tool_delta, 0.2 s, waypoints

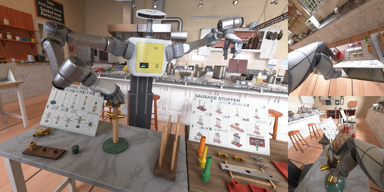R -130 208 626, 15 82 56, 97 -1 -24, 35, tips 13 15 134, 16 86 135, 7 47 80, -11 44 71. L 529 -33 866, 0 100 0, -26 0 97, 24, tips 14 -23 134, 17 -78 135, 7 -47 80, -11 -43 71. Base. Camera 471, 2 27 96, 100 -6 0

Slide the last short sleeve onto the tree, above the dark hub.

R495496481498501501501t500500500i500500500m500500500r500500500 L500500500500500500501t500500500i499499500m500500500r500500500 B500500500
